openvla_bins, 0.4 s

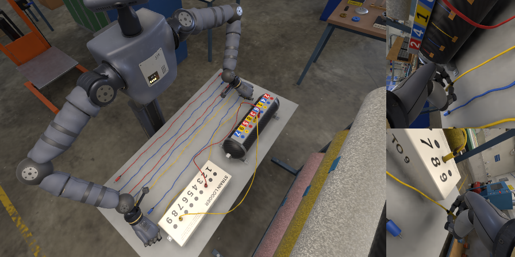R -181 468 826, -11 80 60, 89 35 -31, 0, tips 18 35 106, 19 57 108, 7 43 68, -10 40 61, -21 39 55. L 324 -189 1189, 28 19 94, -84 -42 34, 0, tips 18 -35 105, 19 -58 107, 6 -43 68, -10 -40 60, -21 -40 54. Base. Camera 978, -8 -52 -85

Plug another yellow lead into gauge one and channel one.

164 71 105 169 139 113 0 127 129 128 128 128 128 128 128 124 128 129 124 127 129 126 115 107 68 94 106 164 0 129 124 127 129 131 127 128 128 125 128 127 127 127 127 126 128 128 128
